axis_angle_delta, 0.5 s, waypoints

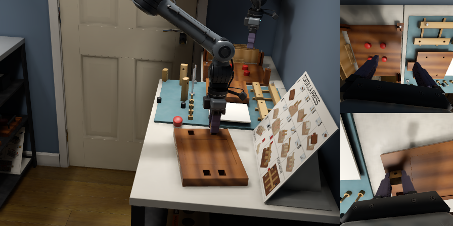R 567 -256 53, 0 0 -100, 66 -75 0, 29. L 400 329 202, 0 0 -100, 37 -93 0, 94. Base. Camera 1197 -1431 759, -51 73 -45, 80 60 5

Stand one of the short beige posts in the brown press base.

right position: 0.0 0.0 0.0; rotation: -0.10 -0.41 0.91 0.6; gripper: 4.4
left position: 0.0 0.1 0.0
base: 0.0 0.0 0.0
